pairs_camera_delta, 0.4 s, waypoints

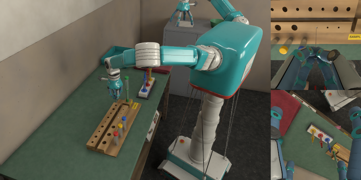R 305 -455 1342, 1 81 59, -47 53 -71, 126, tips 0 -73 123, 72 0 123, 0 72 123, -72 0 123. L -110 38 1140, 1 81 59, -44 -52 73, 0, tips 0 5 124, 5 0 124, 0 -7 124, -6 0 125. Base. Camera 903, -1 -81 -59

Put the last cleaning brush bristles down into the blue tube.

R: position x=+0 y=+0 z=+0 | L: position x=+5 y=-11 z=-7 grip=+1 thumb thumb_x=+0 thumb_y=-2 thumb_z=-2 index index_x=-3 index_y=+0 index_z=-2 middle middle_x=+0 middle_y=+4 middle_z=-1 ring ring_x=+3 ring_y=+0 ring_z=-1 | base forward=+0 left=+0 turn_left=+0.0
